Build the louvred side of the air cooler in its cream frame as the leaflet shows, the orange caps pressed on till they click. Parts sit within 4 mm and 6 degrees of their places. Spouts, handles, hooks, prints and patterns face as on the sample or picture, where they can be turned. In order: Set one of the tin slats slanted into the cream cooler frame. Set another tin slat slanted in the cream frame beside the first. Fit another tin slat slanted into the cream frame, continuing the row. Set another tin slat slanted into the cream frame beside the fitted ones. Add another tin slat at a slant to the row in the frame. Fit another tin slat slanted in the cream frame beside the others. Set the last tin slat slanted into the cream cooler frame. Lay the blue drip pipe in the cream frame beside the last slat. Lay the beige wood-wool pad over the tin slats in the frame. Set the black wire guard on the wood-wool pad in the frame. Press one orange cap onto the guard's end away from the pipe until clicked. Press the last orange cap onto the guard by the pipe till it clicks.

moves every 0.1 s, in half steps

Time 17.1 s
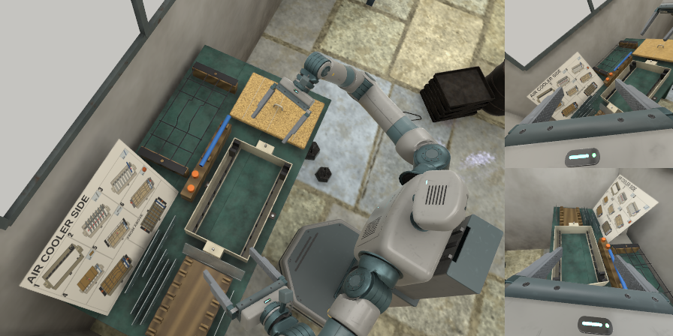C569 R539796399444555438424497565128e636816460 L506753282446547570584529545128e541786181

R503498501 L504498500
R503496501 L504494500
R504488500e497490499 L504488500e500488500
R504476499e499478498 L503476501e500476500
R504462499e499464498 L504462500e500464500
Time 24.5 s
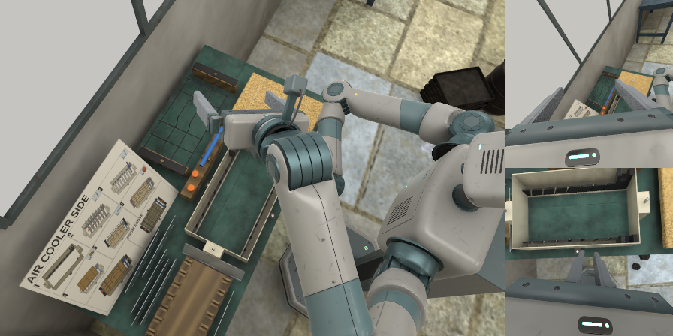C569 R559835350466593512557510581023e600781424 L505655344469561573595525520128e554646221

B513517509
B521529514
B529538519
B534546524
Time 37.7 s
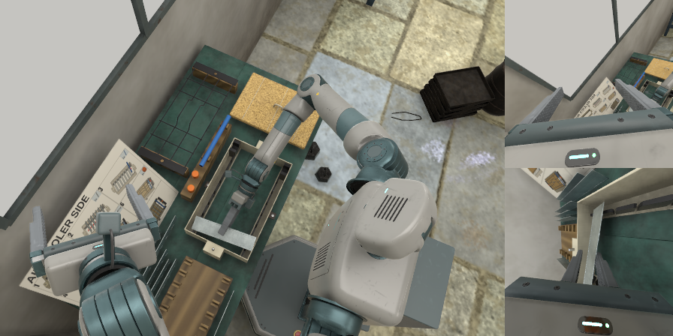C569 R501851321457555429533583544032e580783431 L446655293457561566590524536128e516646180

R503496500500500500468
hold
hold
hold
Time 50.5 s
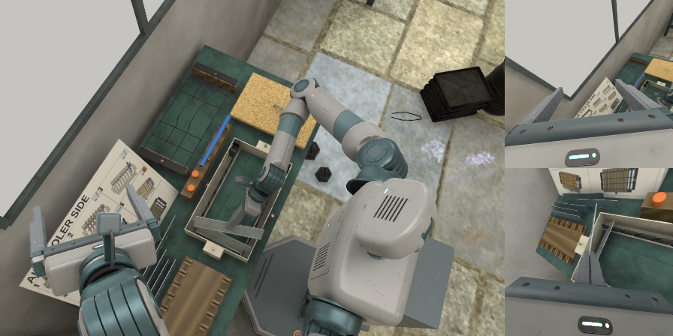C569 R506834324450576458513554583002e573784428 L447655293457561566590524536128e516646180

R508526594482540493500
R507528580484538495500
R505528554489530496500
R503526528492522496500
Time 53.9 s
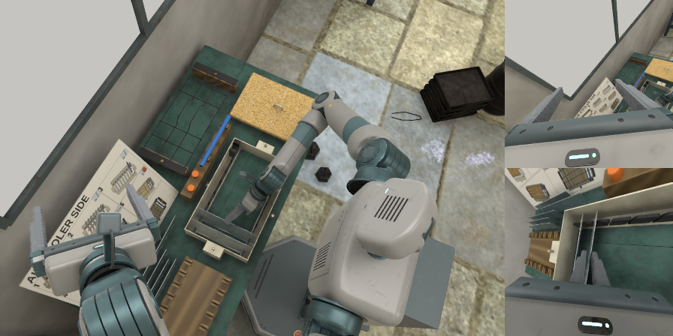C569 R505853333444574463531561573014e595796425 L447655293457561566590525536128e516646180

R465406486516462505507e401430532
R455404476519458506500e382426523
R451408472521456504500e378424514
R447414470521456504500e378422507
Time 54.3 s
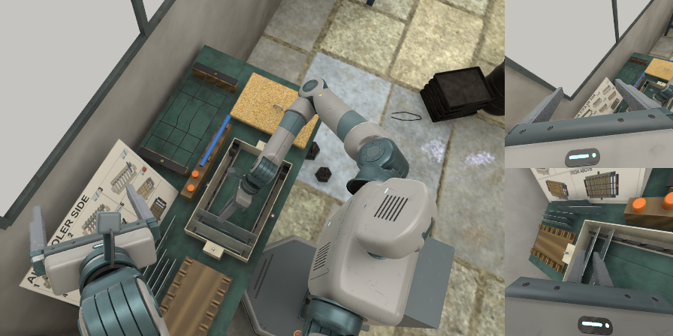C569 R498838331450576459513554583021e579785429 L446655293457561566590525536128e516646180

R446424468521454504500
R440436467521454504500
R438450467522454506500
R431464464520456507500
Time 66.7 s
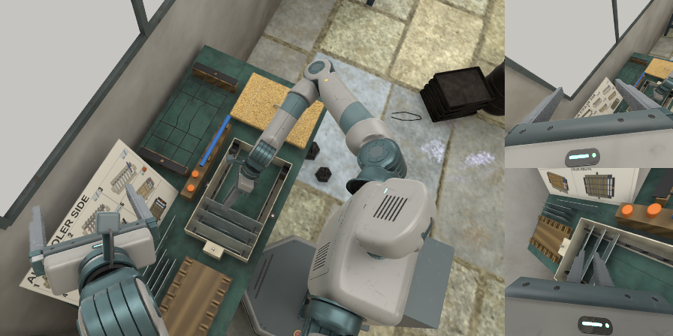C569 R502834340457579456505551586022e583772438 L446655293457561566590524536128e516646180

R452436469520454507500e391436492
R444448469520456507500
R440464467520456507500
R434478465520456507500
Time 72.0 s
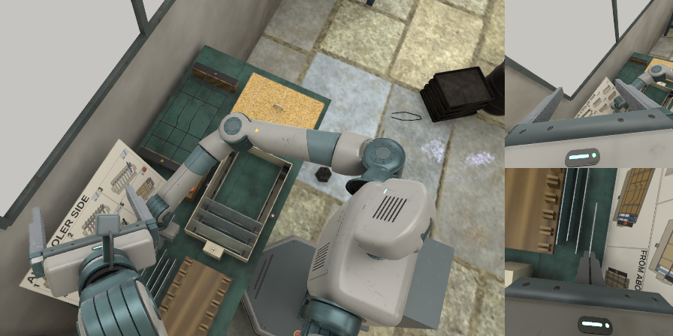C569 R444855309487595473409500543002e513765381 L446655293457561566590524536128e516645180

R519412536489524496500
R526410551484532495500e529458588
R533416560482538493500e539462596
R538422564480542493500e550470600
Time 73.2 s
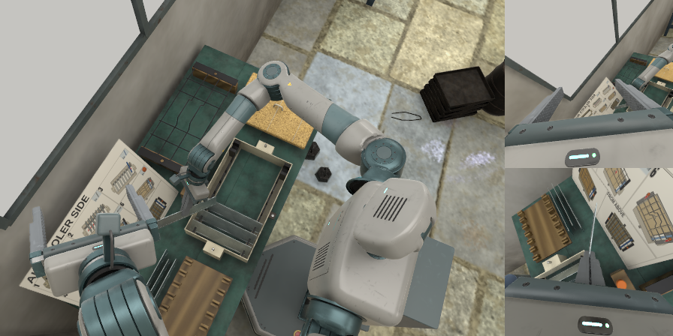C569 R469832334473586457455528585002e542757423 L446655293457561566590524536128e516645180

R596508545480542493500
R598510544480542493500e611522561
R598508544480542493500e616524555
R596508545478544491500e620522550
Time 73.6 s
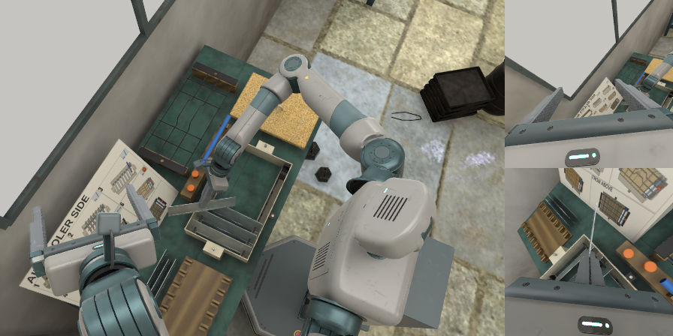C569 R484834341466582455478539589002e560761433 L447655293457561566590524536128e516646180

R596508545478544491500
R598508547481544492500
R598510547481542492500
R595510546480542493500
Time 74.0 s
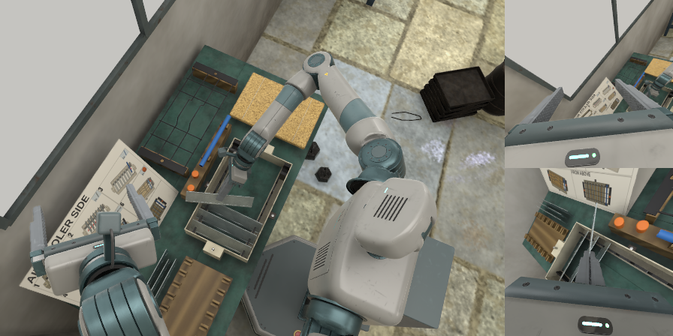C569 R499835349458579455502550587002e581765440 L447655293457561566590524536128e516646180

R595510546480542493500
R594510545480542493500e632494519
R586514541482540493500e618494511
R574518535482538493500e599492505
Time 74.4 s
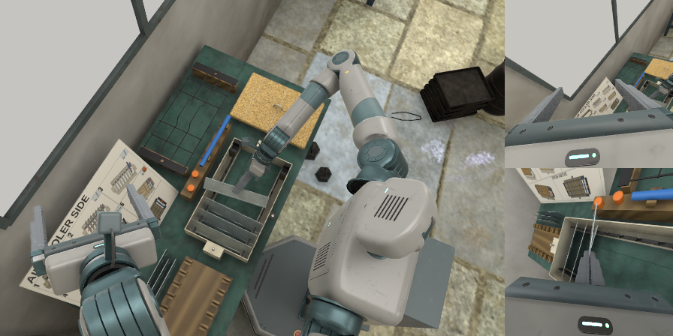C569 R514838356451576457523558578002e603765443 L447655293457561566590525536128e516646180

R548522524486530495500
R527524512490520497500
R510518503494512499500
hold
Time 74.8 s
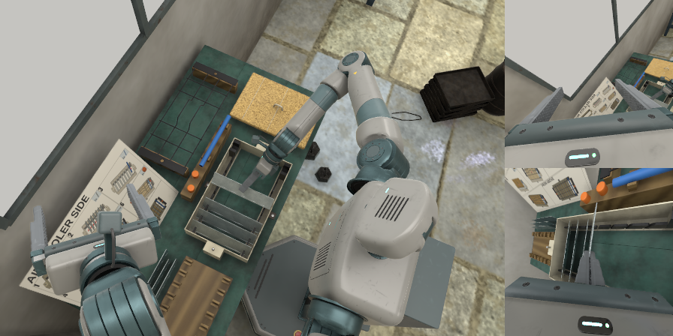C569 R518841359448575459533562571002e612766443 L447655293457561566590525536128e515646180

R502502499499502498500
hold
hold
hold
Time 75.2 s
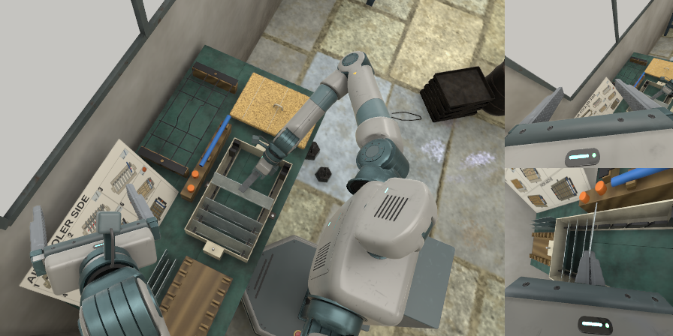C569 R518841359448575459534562571002e612766443 L447655293457561566590525536128e515646180

hold
hold
R500498497
R499498496
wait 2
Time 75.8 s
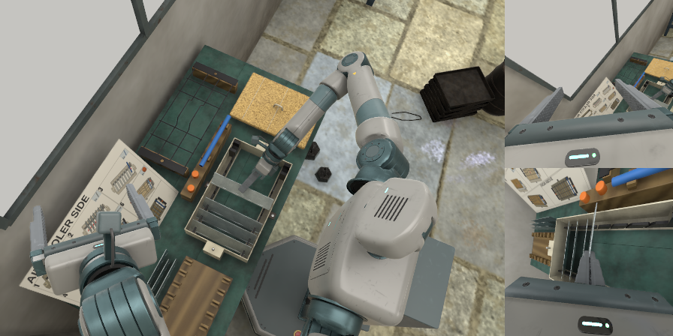C569 R518841359448575459533562571002e611767443 L447655293457561566590525536128e515646180

hold
R500512497501500502500
R499526496
R500546493
R498556491
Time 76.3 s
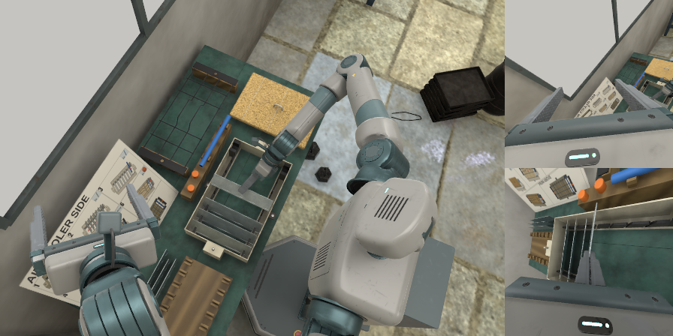C569 R518845358448575459533562571002e611769442 L447655293457561566590525536128e516646180

R496560485
R493556480e478540481
R490548473
R488544471
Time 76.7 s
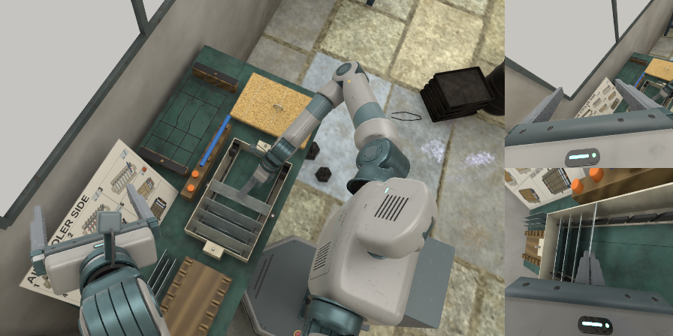C569 R516854356448575459533562571002e609775439 L447655293457561566590525536128e515646180

R488538471
R490532477
R494520485
hold
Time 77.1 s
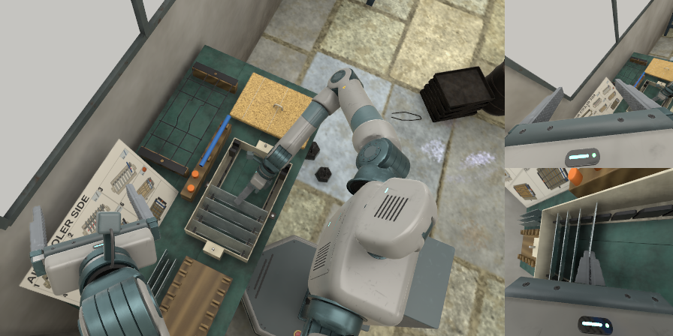C569 R514860352448575459533562571002e606781436 L446655293457561566590525536128e516646180

hold
hold
R503500498501500502512
hold
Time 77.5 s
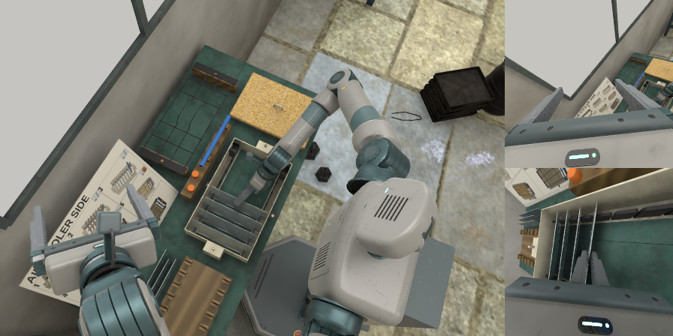C569 R514860351448575459533562571014e606782436 L447655293457561566590525536128e516646180

hold
hold
R500496500
R505488506
R509474516
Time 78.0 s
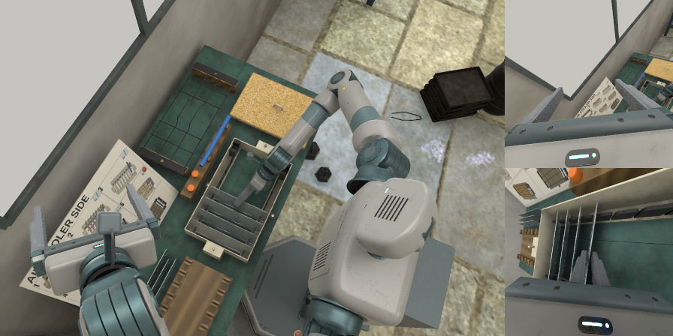C569 R514860352447575459533562571014e606782436 L447655293457561566590525536128e516646180

R516454531
R518436537502498499500
R502430519506490501500e489442528
R477432490510478503504
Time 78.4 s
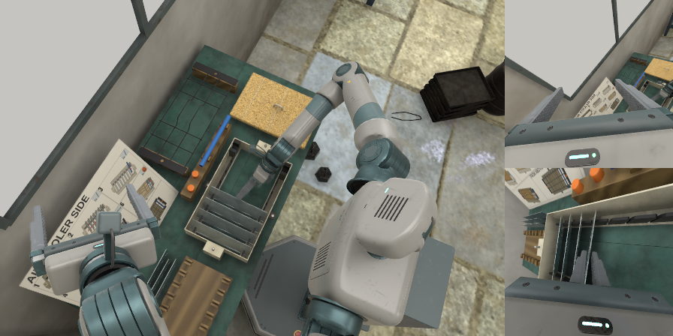C569 R516852357448575460532561572014e609774440 L447655293457561566590525536128e515646180

R448442454516466505500
R430452433519460506500
R420462417520456507500e352502479
R420468413520454507500
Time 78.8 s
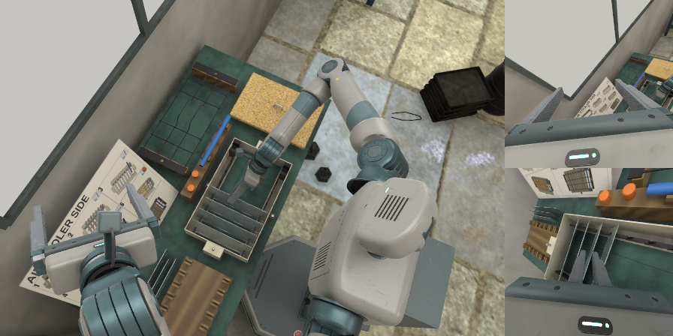C569 R507844348454578457515555582018e592773439 L446655293457561566590525536128e515646180

R418474411520454507500
R419480413522454506500
R418488411522454506500e342486443
R417492413522454509500e342476433
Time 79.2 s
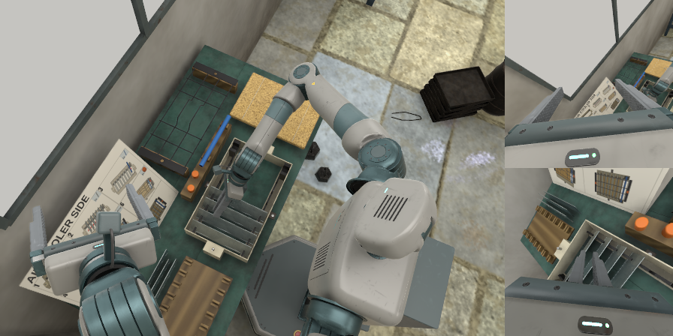C569 R493841334462581455491545589018e567772432 L447655293457561566590525536128e516646180

R414496412522454509500
R414498412522456509500
R415500414520456507500
R417502412520456507500
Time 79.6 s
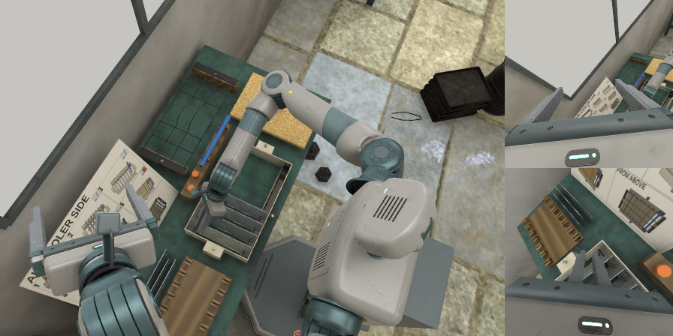C569 R479841320470585456467533588018e544767420 L446655293457561566590525536128e516646180

R415500414520456507500e376462395
R415500414522456509500
R415500417522454509500
R415502417522454509500
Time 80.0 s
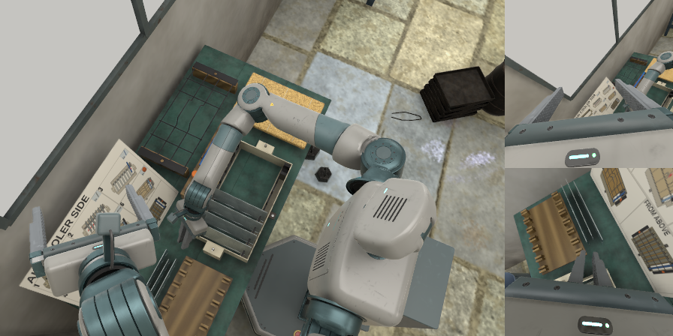C569 R465841306477589460444522580018e525762403 L446655293457561566590525536128e516645180

R415502417522454509500
R415500417522456509500
R415500417522456509500
R417502420522456509500
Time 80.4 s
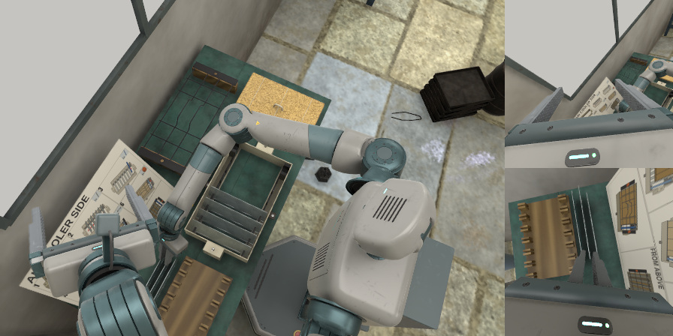C569 R451842293483592466425511565018e512758382 L446655293457561566590524536128e516645180

R428512427520458507500
R440522440518462507500
R462530459515470506500
R480532477509478506500
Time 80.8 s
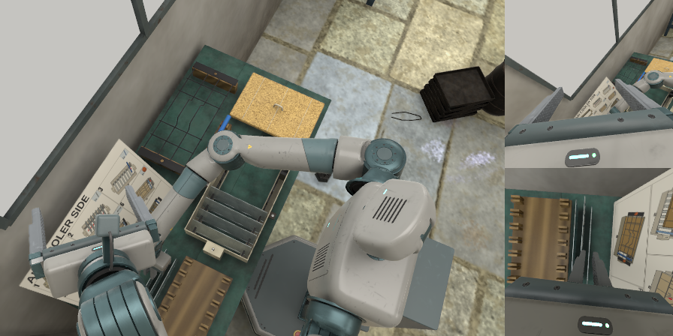C569 R440845282487595472412502548018e505758361 L446655292457561566590524536128e516645180

R493522490506488505500
R500512497502494503500
hold
hold
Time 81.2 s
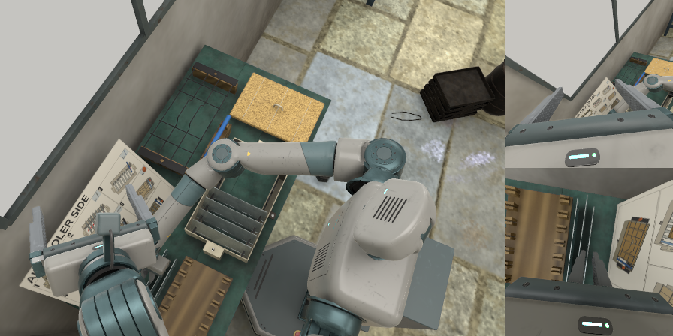C569 R439848281487596474410500543018e505759356 L446655293457561566590525536128e516645180

hold
hold
hold
hold
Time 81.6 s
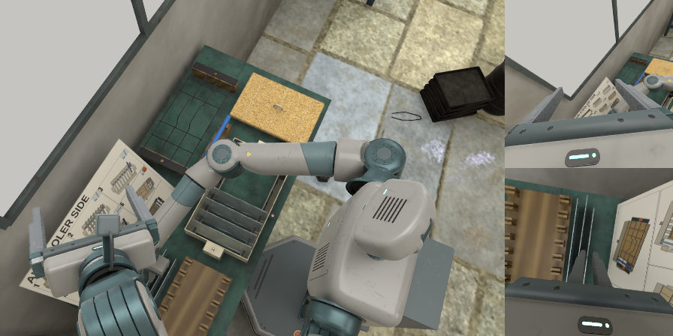C569 R439849280487596474410500543018e505759356 L446655293457561566590524536128e516645180

R504496505
hold
hold
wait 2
R503506498
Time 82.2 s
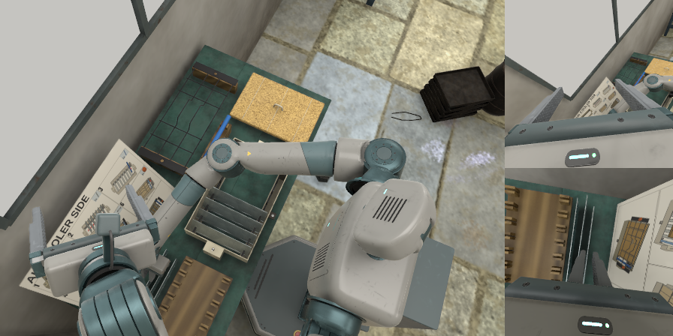C569 R439848281487596474410500543018e505759357 L446655293457561566590524536128e516645180

R502514496
R502528493
R498536491
R499542488
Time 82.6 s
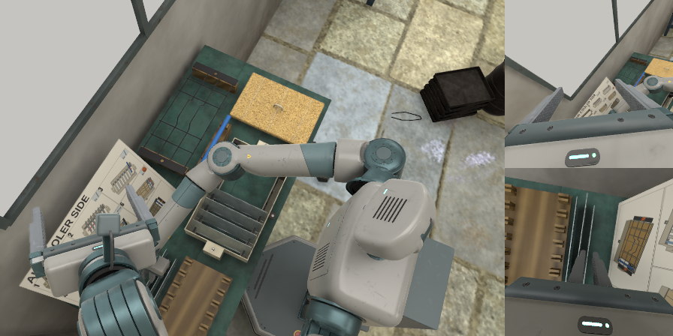C569 R438852280487596474410500543018e506762355 L446655293457561566590524536128e516645180

R499544488
R498536491
R500528493
R501516494
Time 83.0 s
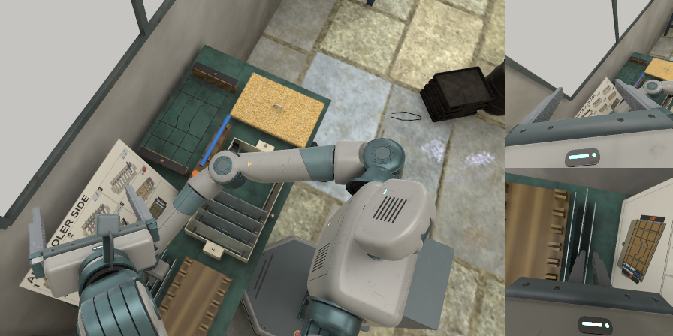C569 R438859278487596474410500543018e507766350 L446655293457561566590524536128e516645180

R502508499
hold
R504498502500498500483
hold
